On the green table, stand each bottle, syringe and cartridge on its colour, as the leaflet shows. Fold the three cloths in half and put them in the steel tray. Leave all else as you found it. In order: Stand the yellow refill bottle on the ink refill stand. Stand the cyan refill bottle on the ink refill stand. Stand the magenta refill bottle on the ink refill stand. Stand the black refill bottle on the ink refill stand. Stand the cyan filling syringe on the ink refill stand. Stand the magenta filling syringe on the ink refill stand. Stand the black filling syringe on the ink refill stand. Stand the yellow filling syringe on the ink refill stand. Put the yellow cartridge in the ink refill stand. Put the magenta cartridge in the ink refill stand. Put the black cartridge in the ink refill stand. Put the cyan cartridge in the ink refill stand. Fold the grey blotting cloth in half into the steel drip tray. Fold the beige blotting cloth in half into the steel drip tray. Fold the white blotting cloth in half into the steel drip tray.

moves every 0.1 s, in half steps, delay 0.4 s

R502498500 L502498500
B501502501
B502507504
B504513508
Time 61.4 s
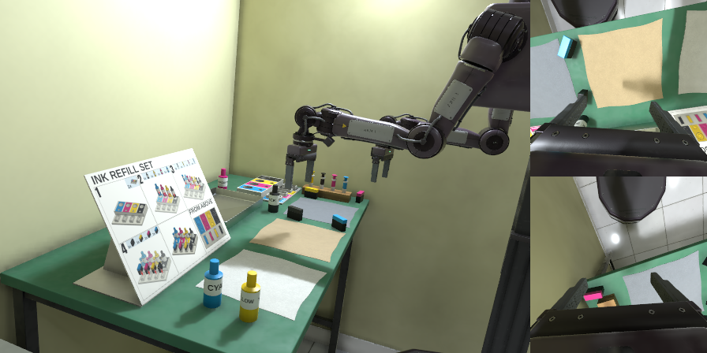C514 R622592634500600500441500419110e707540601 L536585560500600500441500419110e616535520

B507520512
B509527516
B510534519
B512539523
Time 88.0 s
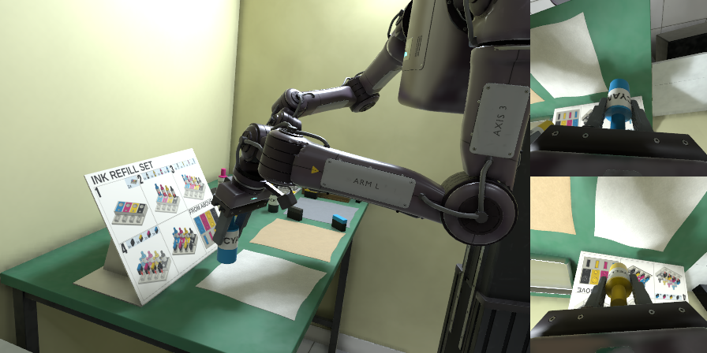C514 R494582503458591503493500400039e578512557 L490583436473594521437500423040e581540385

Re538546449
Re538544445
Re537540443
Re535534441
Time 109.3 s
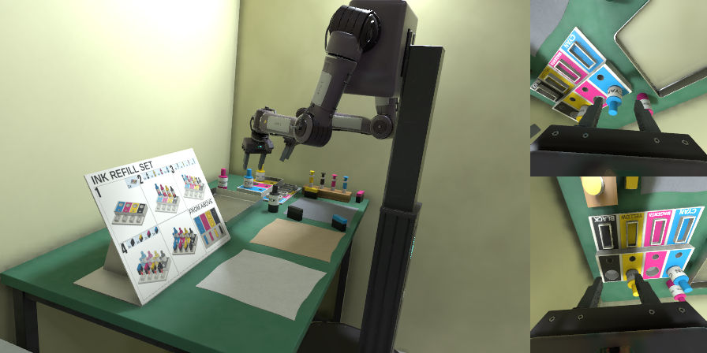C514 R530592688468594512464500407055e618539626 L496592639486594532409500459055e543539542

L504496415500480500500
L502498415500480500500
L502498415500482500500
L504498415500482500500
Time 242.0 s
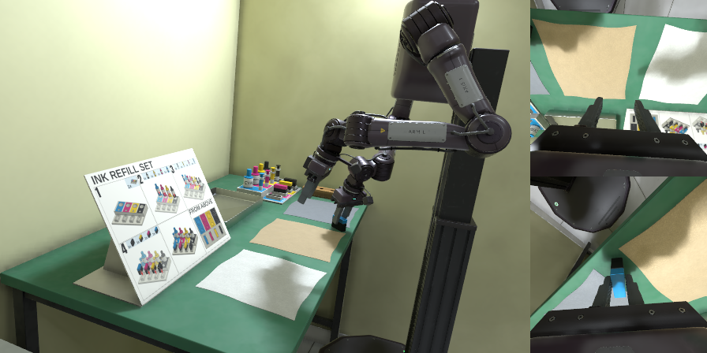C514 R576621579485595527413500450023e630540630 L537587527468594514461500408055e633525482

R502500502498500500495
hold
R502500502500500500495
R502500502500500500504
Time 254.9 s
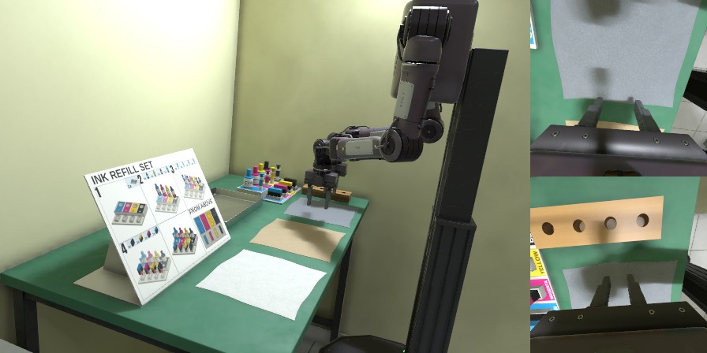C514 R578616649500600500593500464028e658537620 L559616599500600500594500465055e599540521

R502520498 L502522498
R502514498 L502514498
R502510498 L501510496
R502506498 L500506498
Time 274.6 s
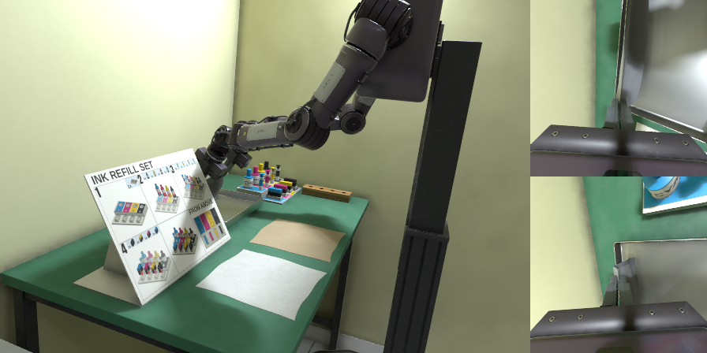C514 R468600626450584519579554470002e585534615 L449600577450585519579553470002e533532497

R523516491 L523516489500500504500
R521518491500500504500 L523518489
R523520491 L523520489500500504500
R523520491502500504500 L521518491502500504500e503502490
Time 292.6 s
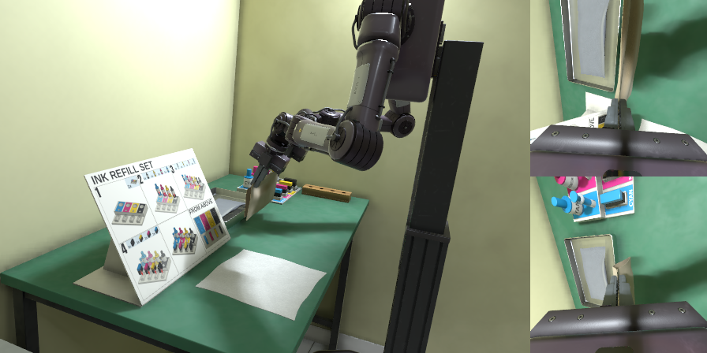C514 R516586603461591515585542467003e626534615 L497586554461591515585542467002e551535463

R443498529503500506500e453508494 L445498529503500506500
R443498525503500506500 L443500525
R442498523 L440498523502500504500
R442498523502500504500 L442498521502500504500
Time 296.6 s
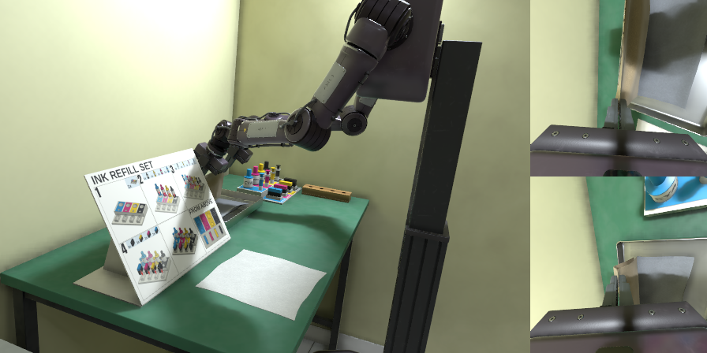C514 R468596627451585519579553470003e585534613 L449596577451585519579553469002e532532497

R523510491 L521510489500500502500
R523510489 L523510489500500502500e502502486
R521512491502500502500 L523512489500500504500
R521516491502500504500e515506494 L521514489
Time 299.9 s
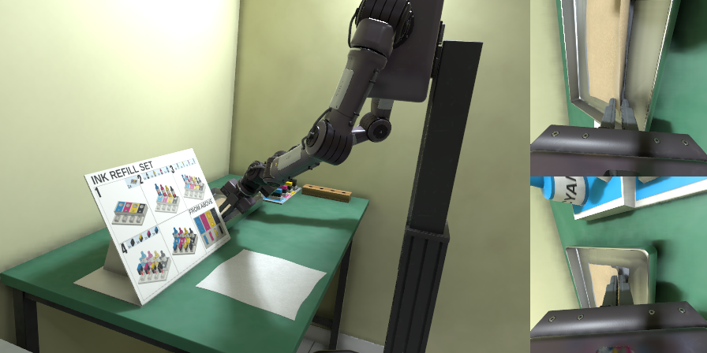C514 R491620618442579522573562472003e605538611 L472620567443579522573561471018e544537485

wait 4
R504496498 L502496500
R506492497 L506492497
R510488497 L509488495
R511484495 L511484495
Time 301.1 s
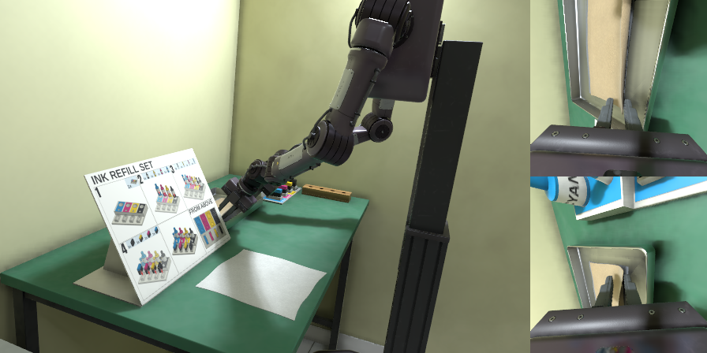C514 R493618617442579522573562472019e607538611 L474618567443579522573562471018e545537483

R521468491 L521468491
R523462489 L523462491
R523462491 L523462491e499496474
R519466492 L521466491e497494476
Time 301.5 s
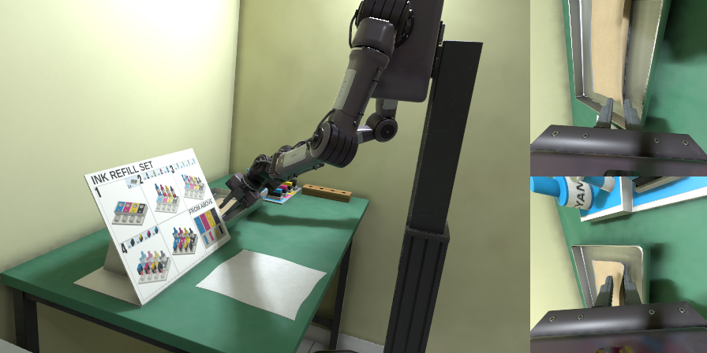C514 R496613616442579522573562472019e612538613 L477613566443579522573562471018e547537479

R513474494 L513474492
R509484495 L509484495
R506492497
L502496500
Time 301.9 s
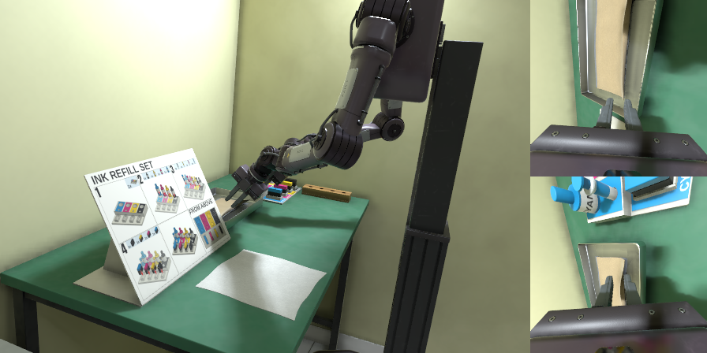C514 R501605614442579522573562472019e618536615 L482605564443579522573562471018e547537473

R502498500
hold
R502498498500502498532
R509500493500502496500
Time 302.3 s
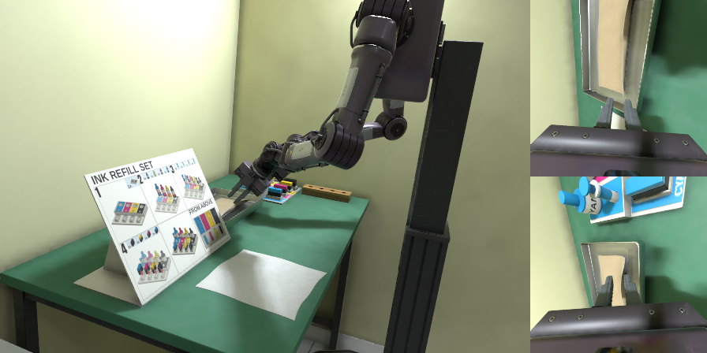C514 R502603613442579522573562472019e620536615 L483603564443579522573561471018e547536472

R516502486497500494500
R529504476495498489500
R540504467494500483500e512502482
R553506457491500477500
R560508448491500473500
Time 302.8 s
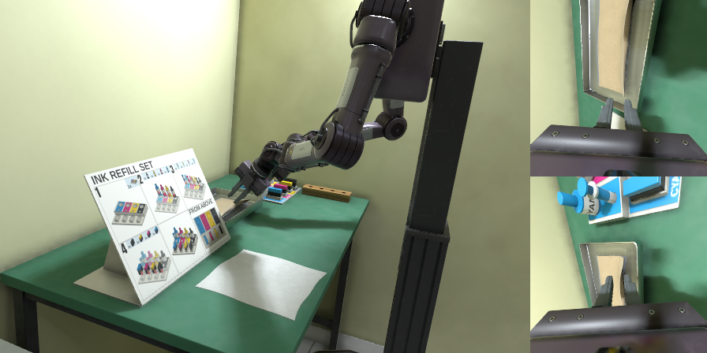C514 R504603612445580522575559471019e620536615 L483603564443579522573562471018e547536472

R564512448491502473500
R564514446489502473500
R564516444488502471500
R566520444488504471500
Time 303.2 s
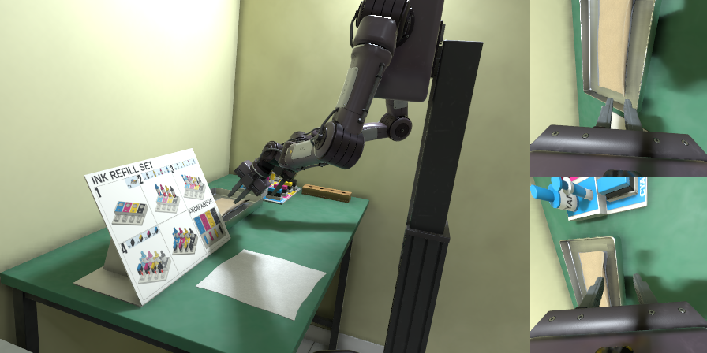C514 R515605603459590516584544468051e624536611 L483603564443579522573562471018e547536472

R564522444489506473500
R564524446489506475500
R556520451491504477500
R547516458492502481500
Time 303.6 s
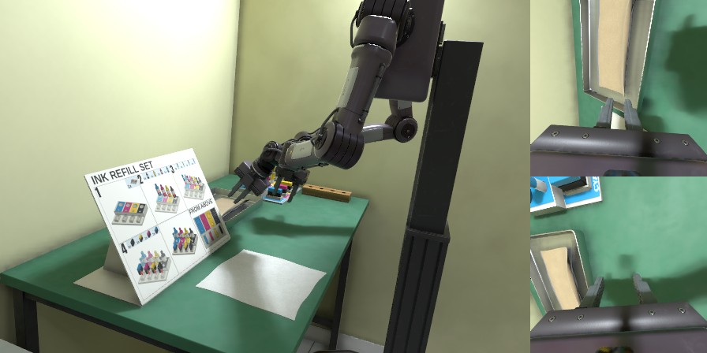C514 R529609591479597509590523463051e627537605 L483603564443579522573562471018e547536472

R531510472494502487500
R520506481497502492500
R511504493
R506502497500500498500
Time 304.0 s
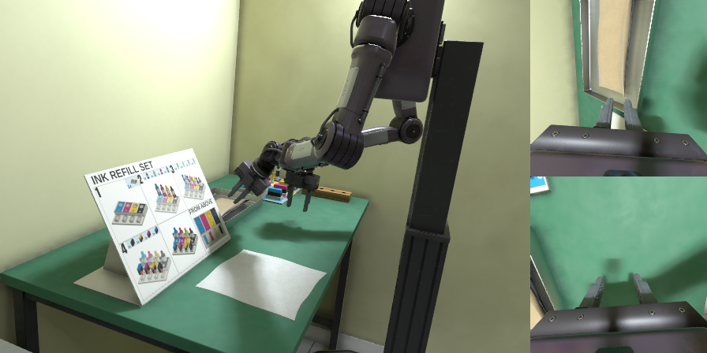C514 R541613580496600502591504459051e629537598 L483603563443579522573562471018e547536472

hold
hold
L497502510500500500493
L493504523500500498500
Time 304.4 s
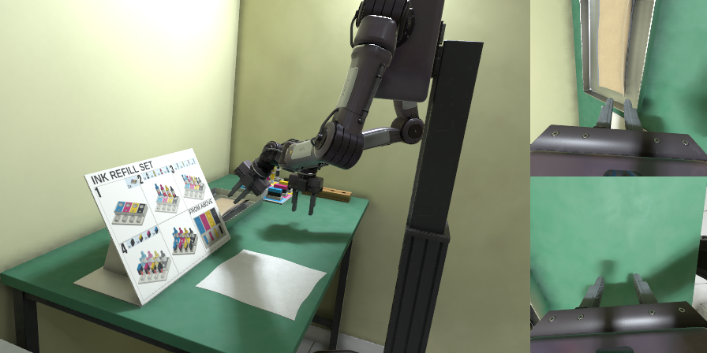C514 R544615578500600501591500458051e629537597 L483603563443579522573562471018e547536472

L486508536499500494500
L482512549497500492500
L477512555497500492496
L479512557497500492500
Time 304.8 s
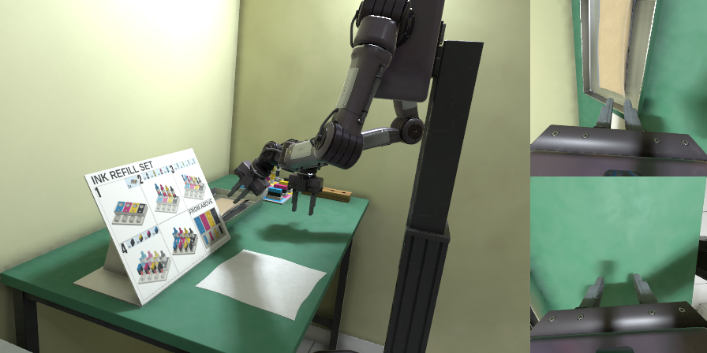C514 R544614578501600501591500458051e629537597 L482603566443579522574561471018e547537475

R502498500 L478514553497500494497
L480514549497502494500
L483520538499500494500
L486526530500500496500e482486551
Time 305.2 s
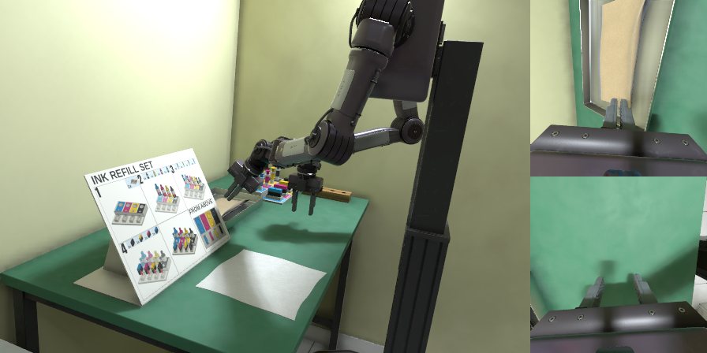C514 R543614578501600501591500458051e629537597 L477607578448583520577556470005e544537489

L487530522500500496500
L488528518500500496500
L496526513
L501522506
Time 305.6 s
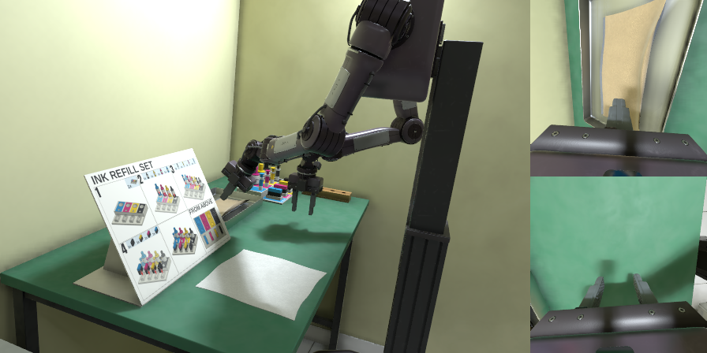C514 R544614578501600501591500458051e629537597 L472612587451585519579552469000e541535503

L506520499
L509516495
L513512492
L515508494
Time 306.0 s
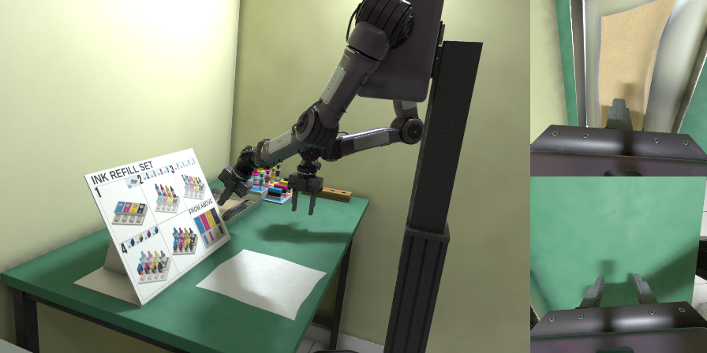C514 R544614578501600500591500458051e629537597 L470618590453586518580551469000e539532511

L515504492
L515500492
L517500492
L519500492500500498500
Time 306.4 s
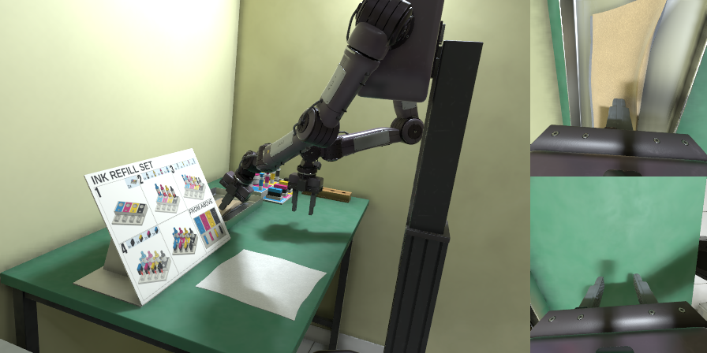C514 R544614578501600501591500458051e629537597 L473621590453586518580551469000e540532511

L517500492
L517500492
L517502492
L515500492
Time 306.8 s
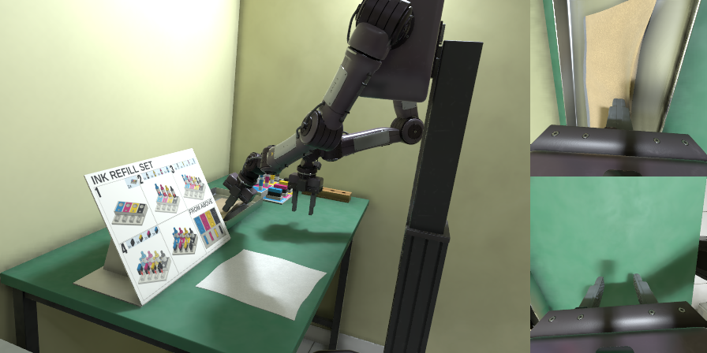C514 R544614578501600500591500458051e629537597 L476622588453587518581550469000e542534508

L513498494
L510498497
hold
L502500498
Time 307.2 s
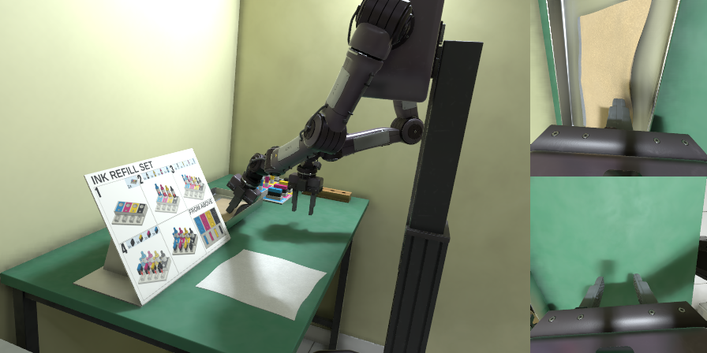C514 R544614578501600500591500458051e629537597 L480622587454587518581550469000e544535506

hold
hold
L502492498e493500495
L502486498e493500491
L503476496
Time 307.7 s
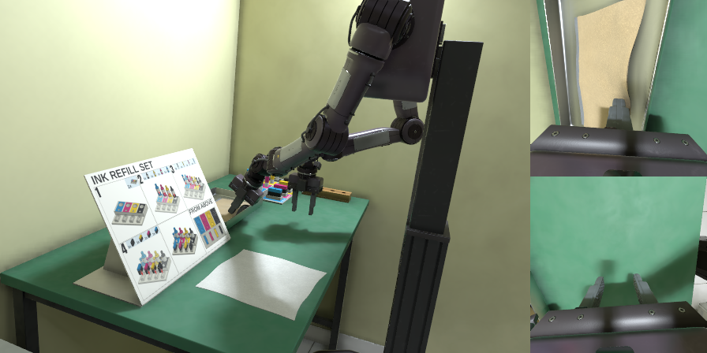C514 R544614578501600500591500458051e629537597 L481622586454587518581550469000e545535505

L505470495498500498500
L509460493497500494500
L511456491497500492500
L513456488497500492500
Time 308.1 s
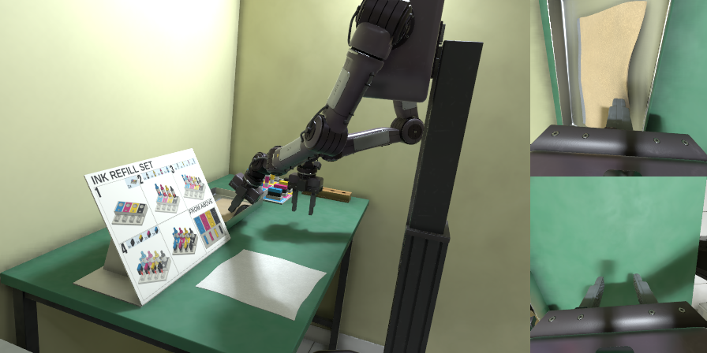C514 R544614578501600500591500458051e629537597 L481620586454587518581550469000e545536503

L515456488497500492500
L513468488497500492500
L507480493497500494500
L504490498
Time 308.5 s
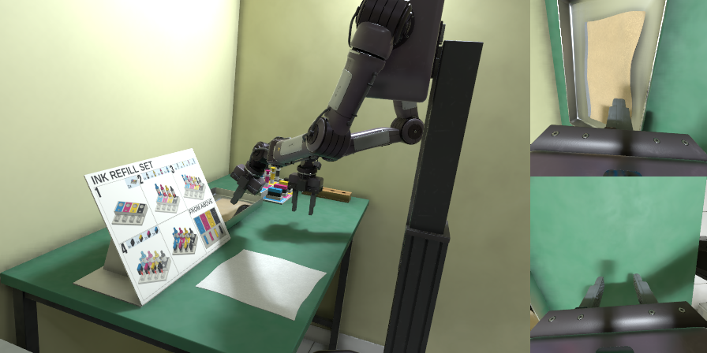C514 R544614578501600500591500458051e629537597 L483610585458589517583545468000e546537498

hold
L502498500
hold
L502500498
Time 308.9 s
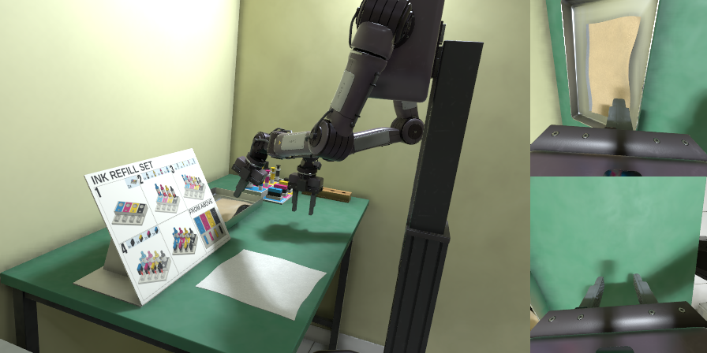C514 R544614578501600501591500458051e629537597 L485606583462591515585541467000e547537497

L497506490
L490514481
L480524468e496500486
L474534455
L472540449
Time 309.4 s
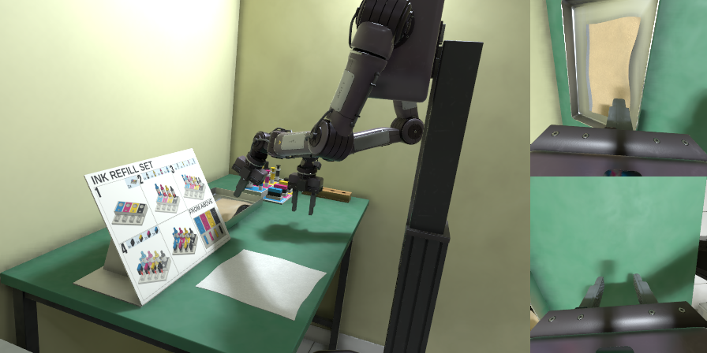C514 R544614578501600500591500458051e629537597 L485606583462591515585541467000e547537496

L474540455
L480534468500500500500
L490528481
L495522491
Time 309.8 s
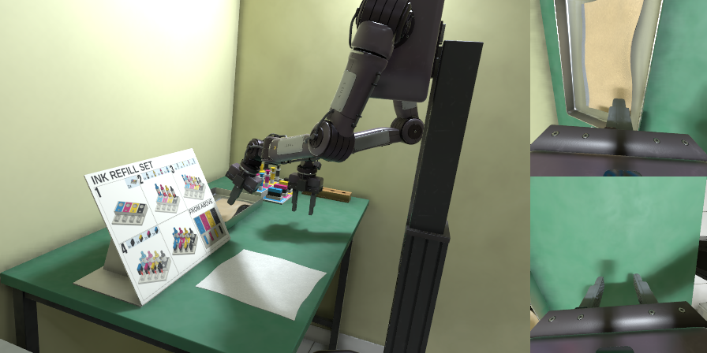C514 R544614578501600501591500458051e629537597 L479614574462591515585541467000e547538493

L497520494
L500514498
L500508498
hold
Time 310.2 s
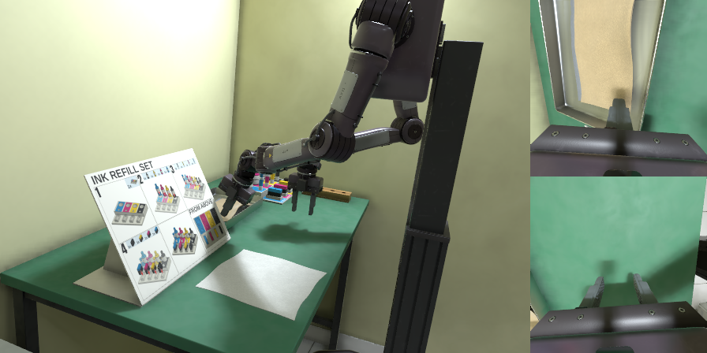C514 R544614578501600501591500458051e629537597 L476621569462591515585541467000e547538493

hold
hold
hold
L502502500
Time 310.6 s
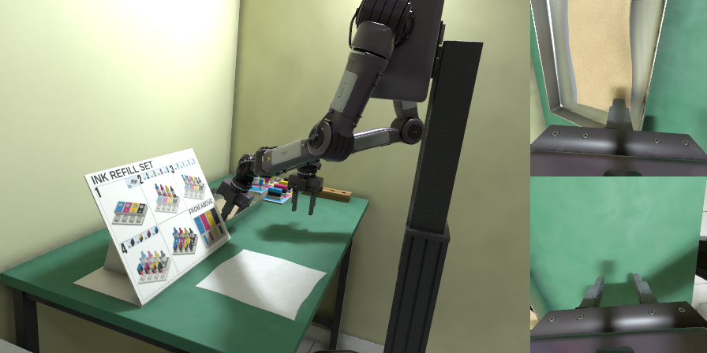C514 R544614578501600501591500458051e629537597 L475623569462591515585541467000e546538494

L502506500
L502504500
L504504500
hold
L504506498
hold
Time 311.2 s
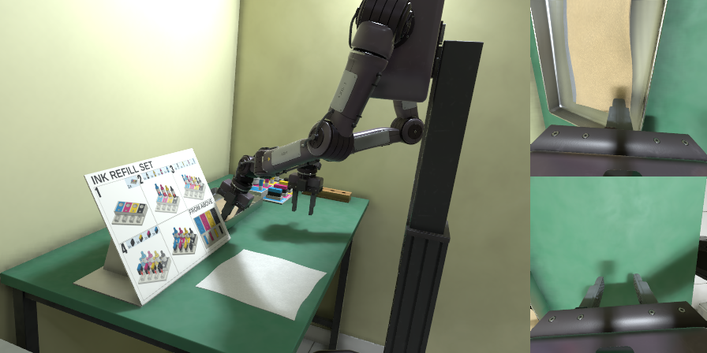C514 R544614578501600501591500458051e629537597 L475624569462591515585541467000e546537494

hold
L501506494
L501506492
L499506488
L498506486
L498506484
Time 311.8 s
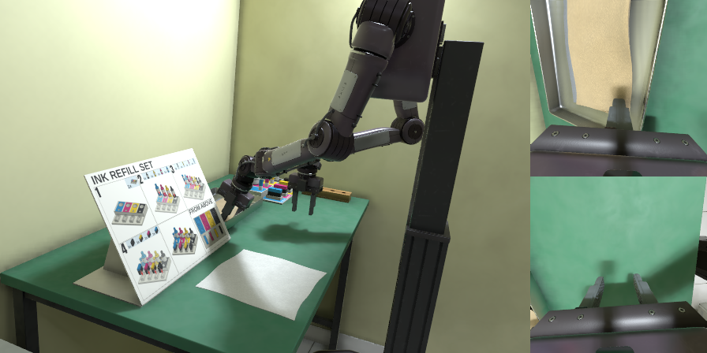C514 R544614578501600501591500458051e629537597 L475624569461591515585541467000e546537494

L500506484
L500506486
L499504490
hold
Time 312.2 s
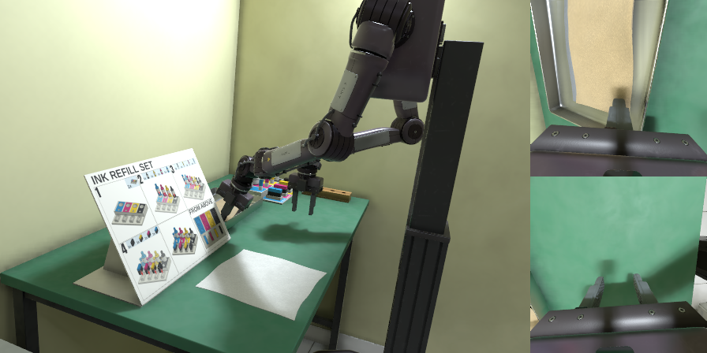C514 R544614578501600501591500458051e629537597 L475624568461591515585541467000e546538493

L501504492
hold
hold
L501500496
